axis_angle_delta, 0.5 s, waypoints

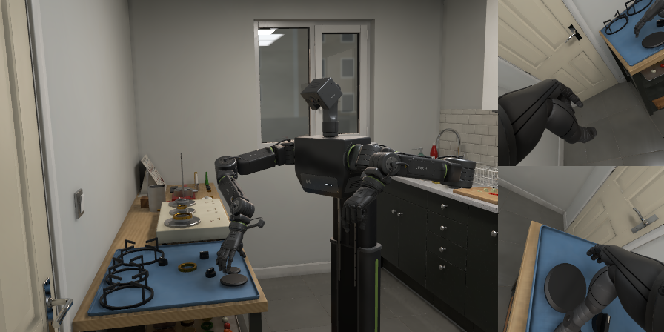R 549 -8 65, -4 -2 -100, 90 43 -4, 81, tips 13 -28 93, 18 105 93, 3 106 94, -10 107 91, -25 102 73. L 421 400 260, 0 0 -100, -97 25 0, 26, tips 13 -13 104, 12 -66 105, 5 -37 63, -8 -34 56, -18 -33 50. Base. Camera 1393 1135 609, -62 -77 -14, -78 63 -3

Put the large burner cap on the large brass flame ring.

right position: 0.1 0.0 -5.0; rotation: -0.01 -1.00 -0.04 0.3; thumb: 0.0 0.0 0.1; index: 0.0 0.0 0.0; middle: 0.0 0.0 0.0; ring: 0.0 -0.1 0.0; little: 0.0 0.0 0.1
left position: 0.0 0.0 0.0; gripper: 2.6; thumb: 0.0 0.0 0.0; index: 0.0 0.1 0.0; middle: 0.0 0.0 0.0; ring: 0.0 0.0 -0.1; little: 0.0 0.0 0.0
base: 0.0 0.0 0.0
